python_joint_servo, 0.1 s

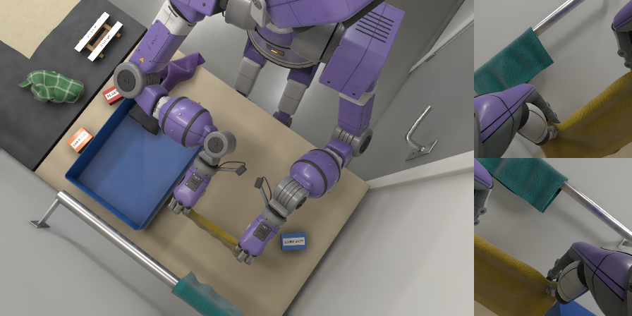R joints 72 24 -78 113 -10 -95 83, 536 -30 168, 49 -9 -86, 85 -15 50, 0, tips 15 40 123, 23 54 126, 4 54 125, -12 58 120. L joints 34 21 -14 116 11 -57 16, 567 154 168, 50 -8 -86, -85 15 -50, 0, tips 10 -43 122, 21 -52 126, 5 -58 128, -12 -52 120. Torso joints 482. Base. Camera 498 108 1302, -13 -7 -99, -44 90 0
right.servo_j([1.265, 0.422, -1.360, 1.969, -0.179, -1.666, 1.450])
right.gripper.move(0.000)
right.move_thumb(0.015, 0.040, 0.123)
right.move_index(0.023, 0.054, 0.126)
right.move_middle(0.004, 0.054, 0.125)
right.move_ring(-0.012, 0.058, 0.120)
left.servo_j([0.586, 0.374, -0.253, 2.020, 0.186, -0.987, 0.282])
left.gripper.move(0.000)
left.move_thumb(0.010, -0.043, 0.122)
left.move_index(0.021, -0.052, 0.126)
left.move_middle(0.005, -0.058, 0.128)
left.move_ring(-0.012, -0.052, 0.120)
torso.move(0.482)
base.move(0.000, 0.000, 0.000)

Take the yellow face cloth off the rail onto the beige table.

right.servo_j([1.264, 0.414, -1.362, 1.954, -0.183, -1.659, 1.452])
right.move_thumb(0.019, 0.067, 0.110)
right.move_index(0.019, 0.034, 0.117)
right.move_middle(0.005, 0.045, 0.120)
left.servo_j([0.586, 0.378, -0.251, 2.008, 0.192, -0.974, 0.279])
left.move_thumb(0.019, -0.068, 0.110)
left.move_index(0.019, -0.033, 0.117)
left.move_middle(0.005, -0.043, 0.120)
left.move_ring(-0.012, -0.051, 0.120)
